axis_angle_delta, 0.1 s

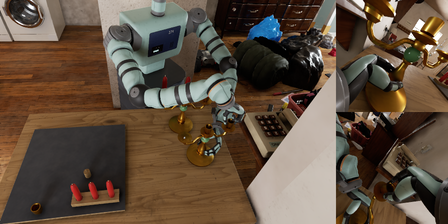R 614 -51 189, 2 1 -100, 62 79 2, 14, tips 10 20 105, 15 55 106, 5 38 58. L 585 -138 51, -14 -95 -26, -99 15 1, 32, tips 14 -15 104, 18 -59 105, 4 -60 105. Base. Camera 884 -623 790, -53 47 -71, 61 79 7

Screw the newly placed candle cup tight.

right position: 0.0 0.0 0.0; gripper: 0.0; thumb: 0.5 0.4 -0.1; index: -0.2 -0.3 -0.1; middle: 0.0 0.0 -0.1
left position: 0.0 0.0 0.0; gripper: 1.7; thumb: 0.1 -2.0 -0.5; index: -0.1 1.2 -0.3; middle: 0.0 0.7 -0.2
base: 0.0 0.0 0.0
